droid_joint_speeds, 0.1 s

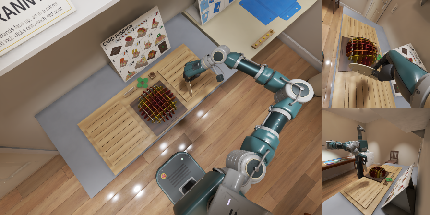R joints 101 84 -107 98 123 -57 -56, 475 -344 239, 2 5 -100, 52 85 5, 0, tips 15 40 124, 17 53 126, 7 44 67, -10 41 60, -21 41 54. Torso joints 763. Base. Camera 274 37 1082, 20 -19 -96, -65 -76 1

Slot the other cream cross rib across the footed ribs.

[-0.15, -0.49, 0.09, -0.32, 0.39, -0.30, -0.58, 1.00, 0.000, 0.000, 0.000, 0.000, 0.000, 0.000, 0.000, 0.000, 0.000, 0.000, 0.000, 0.000, 0.000, 0.000, 0.000, 0.000, 0.000, 0.000, 0.00]
